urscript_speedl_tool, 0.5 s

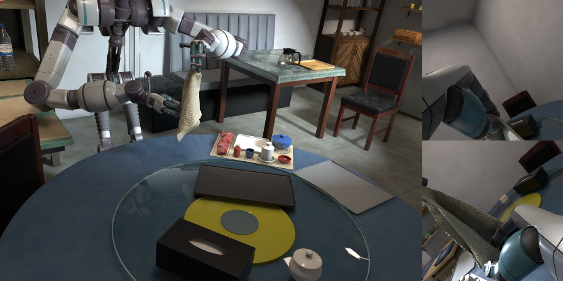R -63 576 1509, 97 22 12, 13 0 -99, 14, tips 22 42 153, 30 75 154, 6 77 154. L -31 385 1478, -1 69 -72, 2 72 69, 0, tips 20 -46 154, 27 -64 155, 6 -61 155. Base. Camera 794, 4 43 90, 100 -9 0

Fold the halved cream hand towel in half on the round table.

speedl(in_tool([0.000, 0.001, 0.002, 0.00, 0.00, 0.00]), a=5) # right
rq_move(230) # right
set_thumb([-0.001, -0.007, 0.004]) # right
set_index([0.000, 0.003, 0.003]) # right
set_middle([0.000, -0.003, 0.001]) # right
speedl(in_tool([0.000, 0.000, 0.000, 0.00, 0.00, 0.00]), a=5) # left
rq_move(254) # left
set_thumb([0.000, 0.000, 0.000]) # left
set_index([0.000, 0.000, 0.000]) # left
set_middle([0.000, 0.000, 0.000]) # left
set_base([0.000, 0.000, 0.000])
